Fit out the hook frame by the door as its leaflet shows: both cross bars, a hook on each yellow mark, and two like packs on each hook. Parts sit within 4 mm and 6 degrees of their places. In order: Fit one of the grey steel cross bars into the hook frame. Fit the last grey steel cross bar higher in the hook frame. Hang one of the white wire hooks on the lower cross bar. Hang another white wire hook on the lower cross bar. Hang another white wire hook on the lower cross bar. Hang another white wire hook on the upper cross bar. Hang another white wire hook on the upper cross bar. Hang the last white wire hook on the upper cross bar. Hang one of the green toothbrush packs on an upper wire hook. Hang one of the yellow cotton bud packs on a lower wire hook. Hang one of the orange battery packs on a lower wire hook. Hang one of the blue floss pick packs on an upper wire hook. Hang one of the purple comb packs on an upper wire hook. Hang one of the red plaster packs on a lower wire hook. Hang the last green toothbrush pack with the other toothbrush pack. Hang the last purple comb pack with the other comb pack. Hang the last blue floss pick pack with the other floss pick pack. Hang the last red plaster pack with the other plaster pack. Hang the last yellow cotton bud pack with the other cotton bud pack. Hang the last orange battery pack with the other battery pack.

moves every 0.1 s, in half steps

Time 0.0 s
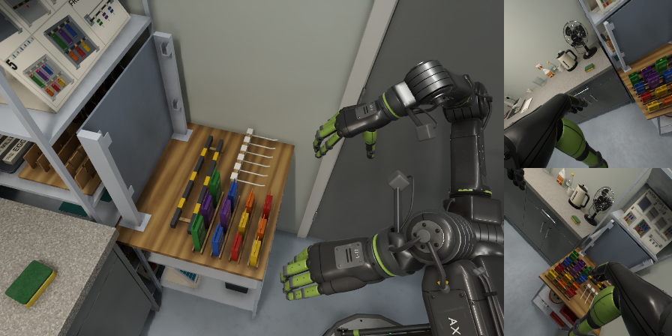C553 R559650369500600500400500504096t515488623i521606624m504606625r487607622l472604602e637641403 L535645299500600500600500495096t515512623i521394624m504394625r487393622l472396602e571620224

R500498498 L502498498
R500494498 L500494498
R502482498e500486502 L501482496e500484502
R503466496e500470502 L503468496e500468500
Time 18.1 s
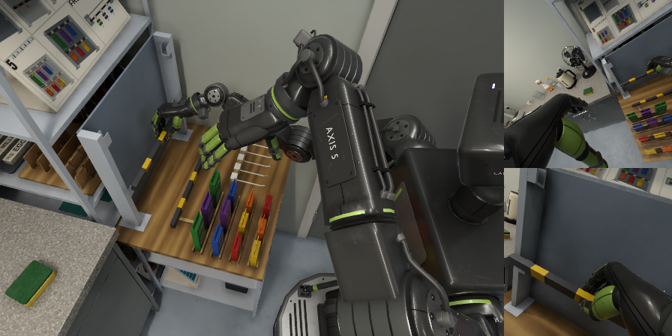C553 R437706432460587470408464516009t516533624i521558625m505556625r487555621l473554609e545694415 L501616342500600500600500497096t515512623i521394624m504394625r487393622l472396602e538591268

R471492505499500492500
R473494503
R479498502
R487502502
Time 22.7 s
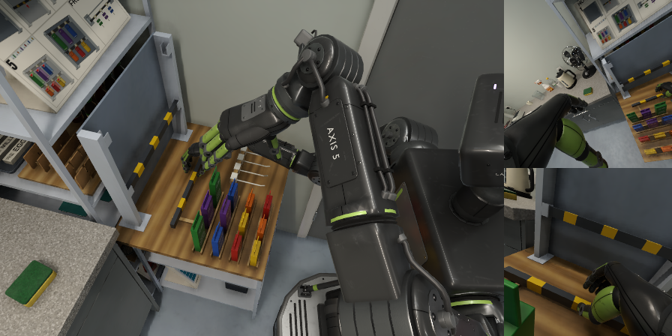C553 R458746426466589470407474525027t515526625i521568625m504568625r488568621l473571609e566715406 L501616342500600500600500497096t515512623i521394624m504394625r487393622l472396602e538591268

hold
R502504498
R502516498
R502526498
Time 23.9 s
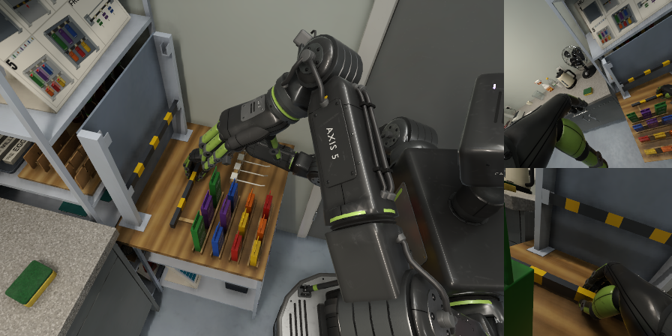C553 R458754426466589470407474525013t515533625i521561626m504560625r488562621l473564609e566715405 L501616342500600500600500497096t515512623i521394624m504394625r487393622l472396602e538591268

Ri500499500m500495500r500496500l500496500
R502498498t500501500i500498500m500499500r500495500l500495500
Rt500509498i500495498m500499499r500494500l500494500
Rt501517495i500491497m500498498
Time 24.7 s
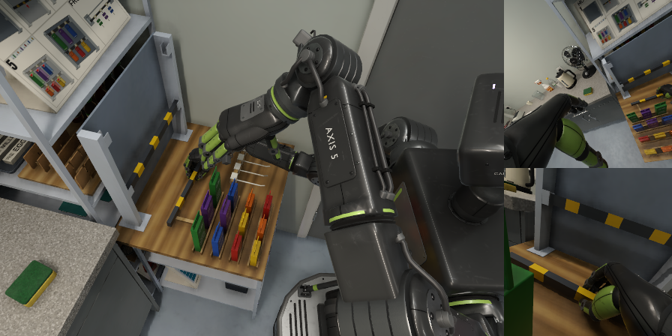C553 R458754426467589470407474525009t516534624i521559625m504557625r488556622l473557609e566715406 L501616342500600500600500497096t515512623i521394624m504394625r487393622l472396602e538591268

R500446500i499489496
R498426500502500502500r500497499
R494410499501500504500e489492504
R490398500501498506500
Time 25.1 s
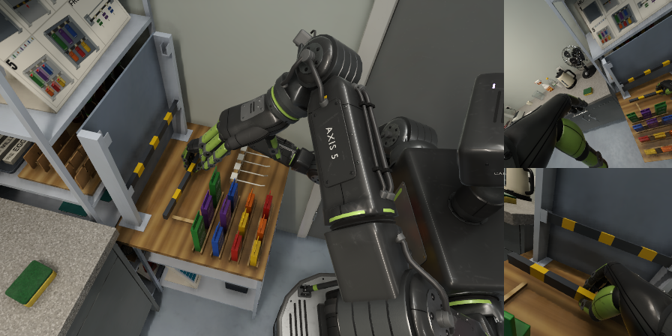C553 R457739426465589470407472525009t516534624i521559625m504557624r487555622l473556609e565715407 L501616342500600500600500497096t515512623i521394624m504394625r487393622l472396602e538591268

R487392502503496507500
R487384502503496509500
R487384502503498509500
R487386502501498506500
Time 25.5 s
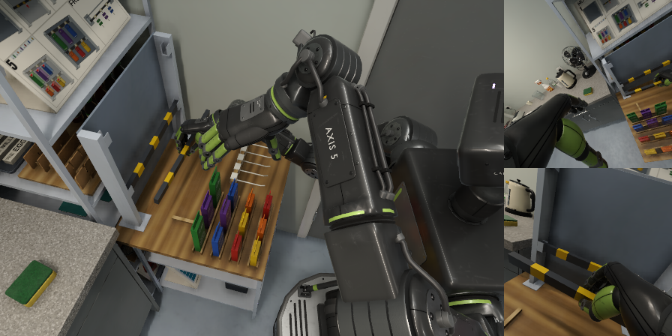C553 R454716427461587471408467522009t516534624i521559625m504557624r487555622l473556609e560710411 L500616342500600500600500497096t515512623i521394624m504394625r487393622l472396602e538591268

R487386504501498506500
R487386502503496507500t500519493m500496499r501497499
R489388502503496507500
R489384502503496509500e455452513
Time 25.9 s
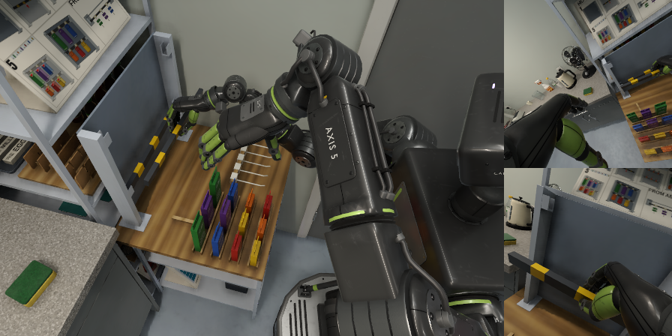C553 R451692428458586472409462520009t516534624i521559625m504557625r488555622l473556609e552701416 L501616342500600500600500497096t515512623i521394624m504394625r487393622l472396602e538591268

R489384502501498508500
R487384502501498508500
R487388504503498507500
R487390504503498507500
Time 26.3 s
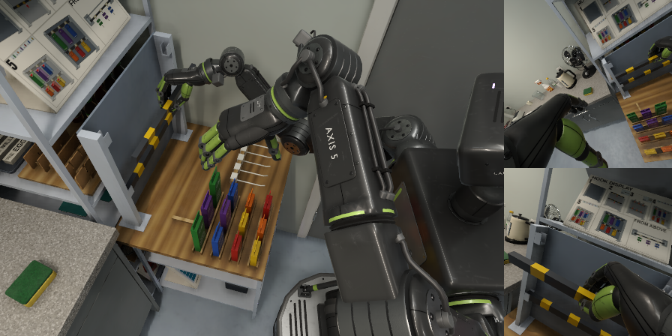C553 R448669429454584472411457517009t516534624i521559625m504557625r488555622l473556609e543689418 L501616342500600500600500497096t515512623i521394624m504394625r487393622l472396602e538591268

R487394504501498506500
R481412503501498506500
R477434504501498506500
R477464504
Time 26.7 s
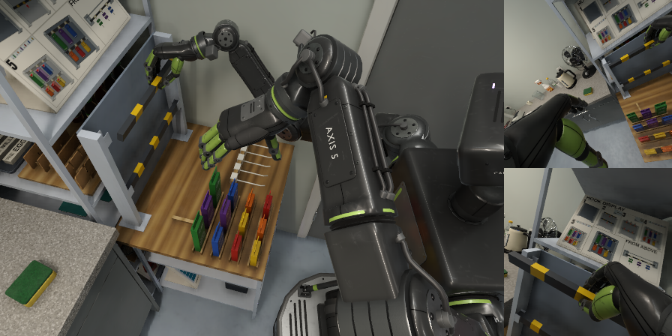C553 R444652430451583472413454516009t516534624i521559625m504557625r488555622l473556609e536676420 L501616342500600500600500497096t515512623i521394624m504394625r487393622l472396602e538591268

R483482503
R492492499t499519494i499489497r500496498
hold
hold
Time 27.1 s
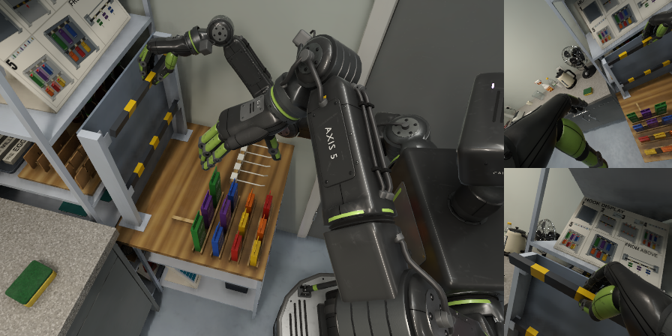C553 R440649431451582472413453515009t515533624i520558625m504557625r487554621l473556609e534673420 L500616342500600500600500497096t515512623i521394624m504394625r487393622l472396602e538591268

R504496499502500500500
Rt499520492m501498499r501498499
hold
R500496498498500498500
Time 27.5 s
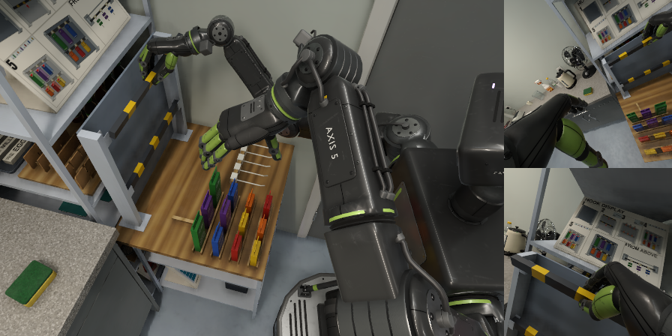C553 R440649431451582472413453515009t515534624i520559626m504557625r488554621l473556609e534673420 L501616342500600500600500497096t515512623i521394624m504394625r487393622l472396602e538591268

R490496500495496491500
R479496502493492484500
R486496500494494487500
hold
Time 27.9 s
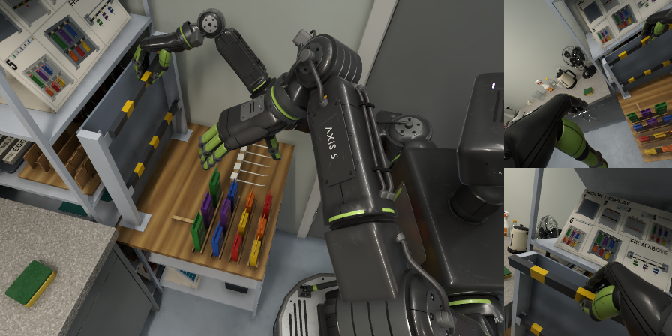C553 R437649432459585467409461513009t515534624i520559626m504557625r488555621l473556609e532665419 L500616342500600500600500497096t515512623i521394624m504394625r487393622l472396602e538591268

hold
hold
R504494499
hold
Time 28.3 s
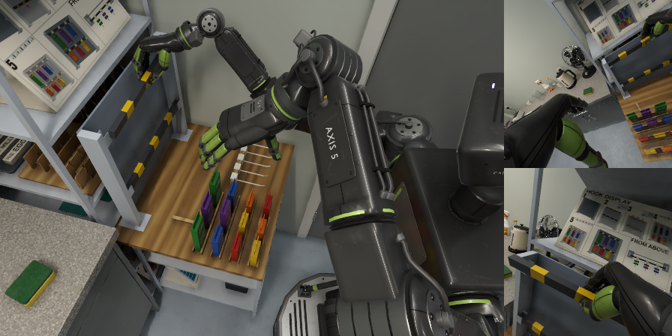C553 R437649432459585467409462513009t515534624i520559626m504557625r488555621l473556609e532664420 L501616342500600500600500497096t515512623i521394624m504394625r487393622l472396602e538591268

R498496498500502502500
R492496499497504504500
R484496501497506504500
R475494506
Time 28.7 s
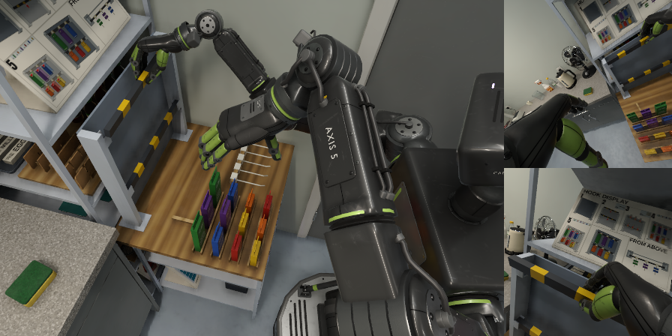C553 R435649432457584467410460516009t515534624i520559626m504557625r488555621l473556609e531664419 L501616342500600500600500497096t515512623i521394624m504394625r487393622l472396602e538591268

R475498506
R481502503
R492506501
R502506498
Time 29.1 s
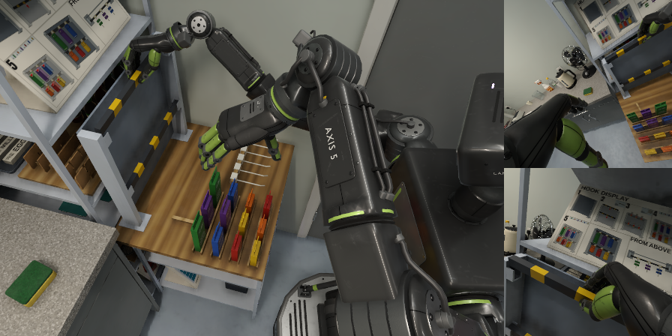C553 R430650434457584467410460517009t515534624i520559626m504557625r488555621l473556609e530660418 L500616342500600500600500497096t515512623i521394624m504394625r487393622l472396602e538591268

R509506495
R509506495500500498500
R505504497
R502504498499500496500
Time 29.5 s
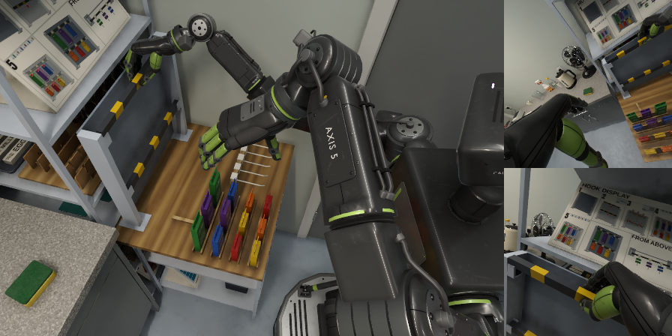C553 R430652433457584467410461517009t515534624i520559626m504557625r488555621l473556609e530662418 L501616342500600500600500497096t515512623i521394624m504394625r487393622l472396602e538591268

R503502496499500496500
hold
hold
R503506496
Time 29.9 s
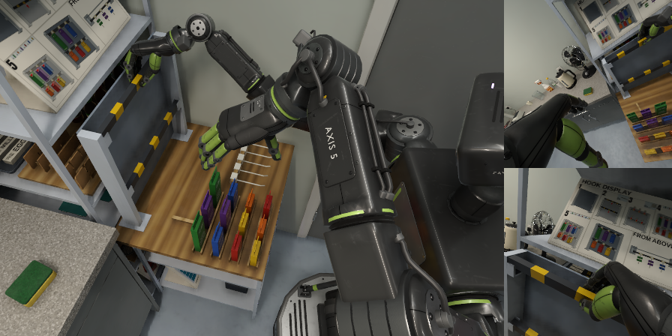C553 R430653433459585466409463517009t515534624i520559626m504558625r488555621l473556609e530661418 L501616342500600500600500497096t515512623i521394624m504394625r487393622l472396602e538591268

R503514496
R503518496
R503516496t499518494i500487495
R503512496
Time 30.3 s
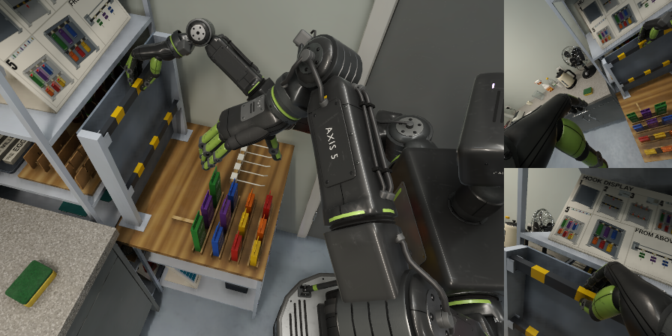C553 R430657433459585466409463517009t515535624i520560626m504558625r488555621l473556609e530663418 L501616342500600500600500497096t515512623i521394624m504394625r487393622l472396602e538591268

R503506496500500500500t499513496i500490497r500497499
Rt499505499i500497499m500499500r500499500
R505498495t500499500i500501500m500501500r500501500l500501500
Rt500497500i500503500m500503500r500503500l500504500
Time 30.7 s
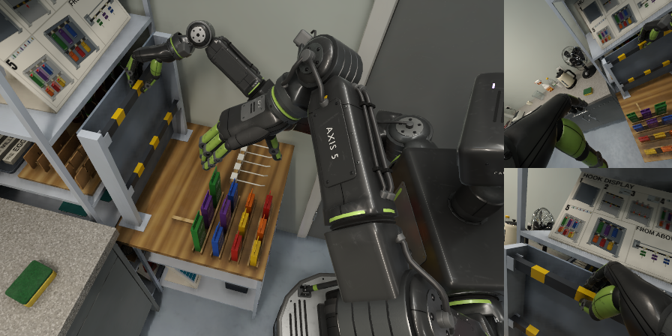C553 R430658433459585466409463517011t516534624i520562626m504559626r488556622l473557609e530664418 L501616342500600500600500497096t515512623i521394624m504394625r487393622l472396602e538591268

R505496495t500495500i500504500m500505500r500504500l500506500
R505490497t499493500i500506499m500507500r500509500l499510500
R507482497t499495500i501504499m500505500r500508500l500508500
R511472498t500498500i501501499
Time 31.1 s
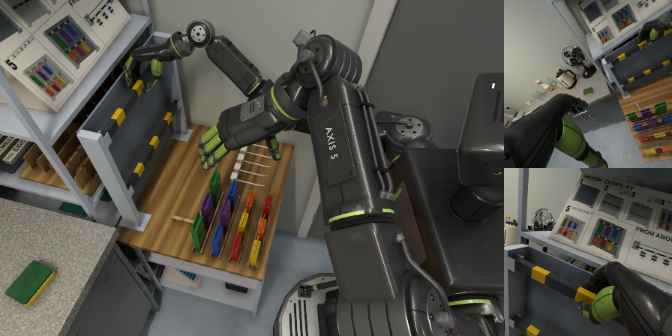C553 R430657433460585466409463517024t515528624i520567626m504565626r488564622l472566609e530663418 L501616342500600500600500497096t515512623i521394624m504394625r487393622l472396602e538591268

R515462495
R526460492l500501500
R532464489i500499500
R532474491500500502500
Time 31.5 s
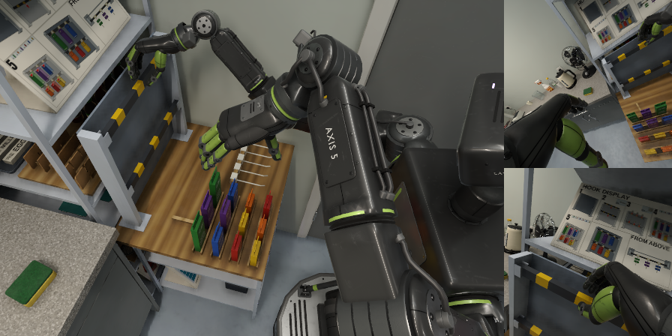C553 R435650432459585467409463517024t515528624i521566625m504566626r488566622l473568609e531663419 L501616342500600500600500497096t515512623i521394624m504394625r487393622l472396602e538591268

R528484493
R517492495
hold
hold
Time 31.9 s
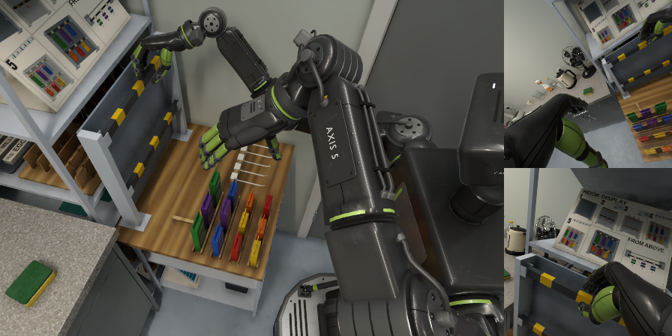C553 R438648431459585466409462517023t515528624i521566625m504566626r488566622l473568609e532665419 L501616342500600500600500497096t515512623i521394624m504394625r487393622l472396602e538591268

hold
Rt500499501i500502501m500499499
Rt500491502i499512503m500492494r500495497l500499500
Rt500477502i497526502m501479476r501482485l503487495
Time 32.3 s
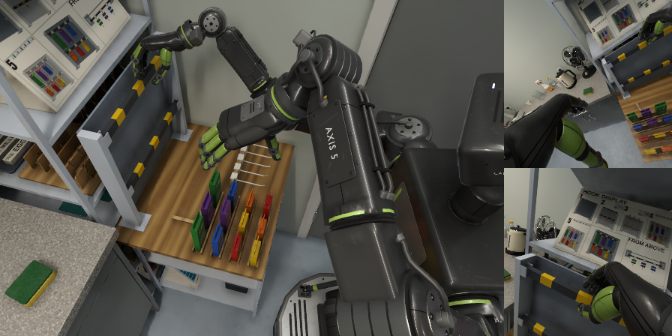C553 R438648431459585466409462517026t515526625i521569627m504564624r488565621l473568609e532665419 L501616342500600500600500497096t515512623i521394624m504394625r487393622l472396602e538591268

Rt500468499i495532498m502478459r502473464l506473480
Rt500469497i495527496m502488463r502480454l506472461
Ri497516496m501499475r501491465l501484459
Rm500500489r500502483l501497472
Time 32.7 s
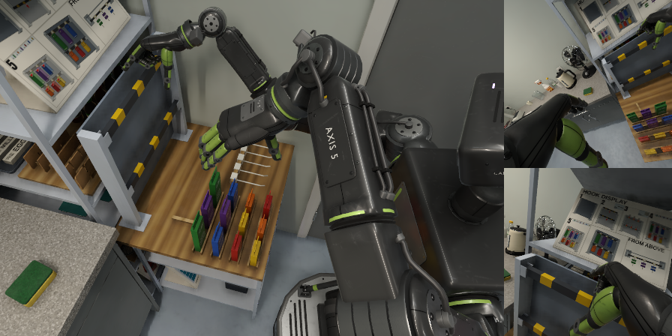C553 R438648431459585466409462517070t515489623i515605624m506544579r490539572l478537567e532665419 L501616342500600500600500497096t515512623i521394624m504394625r487393622l472396602e538591268

Rm500499494r501500495l501501491
Rm500500497r500501495l501501496
R507504495t500515501i500488502
R515516495500498500500t500516501
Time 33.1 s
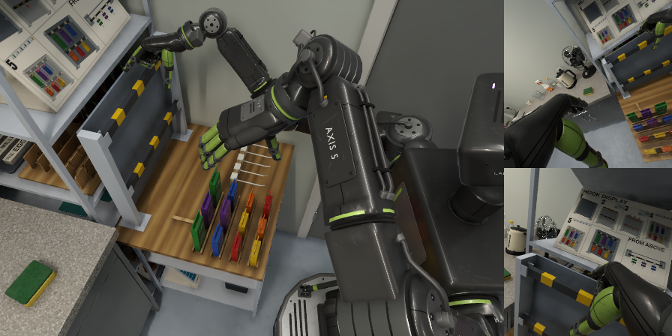C553 R439649431459585466409462517061t515496625i515599625m506544574r490540567l479539560e532666419 L501616342500600500600500497096t515512623i521394624m504394625r487393622l472396602e538591268

R529536495500496500500t500514501i500487501
R545560496500494500500t500511500i500489500
R556578493498492500500t500513500i500489500
R560586492498492500500t500513500i500489500
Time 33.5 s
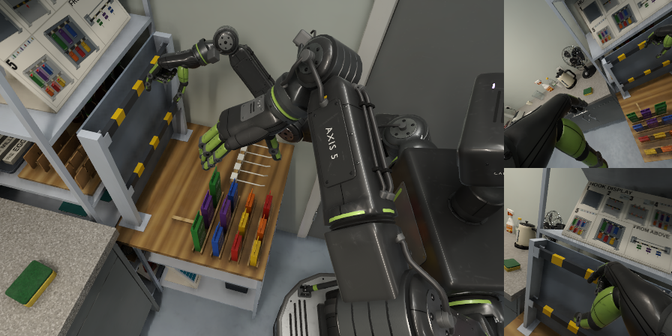C553 R448663430460584464408462513037t515512625i515584626m506544574r490540566l479539560e539679421 L501616342500600500600500497096t515512623i521394624m504394625r487393622l472396602e538591268

R563588491500494498500t500511500i500489500
R565588489501496496500t500509500i500489500e556580492
R565588489503496496500t500499500i500498500
R563590487503498496500t500507499i500492499m500500498r500500498l500500498
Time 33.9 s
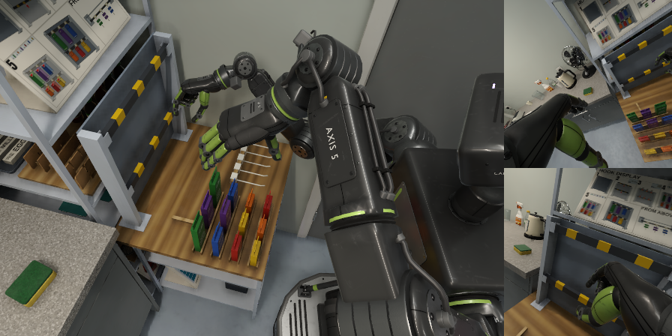C553 R461683429462585464407464510025t515520625i516575626m506544574r490540566l479539560e552697420 L501616342500600500600500497096t515512623i521394624m504394625r487393622l472396602e538591268

R563588489505500495500t500500499i500498500m500499500r501500500l500500499
R565590489506504491500t500508498i500490498m500499499r500500499l500500499
R563590489508506489500t500501500i500499500m500500501r500500501l500500501
R563590487510508490500t500505500i500494499m500500499r500501500l501500500
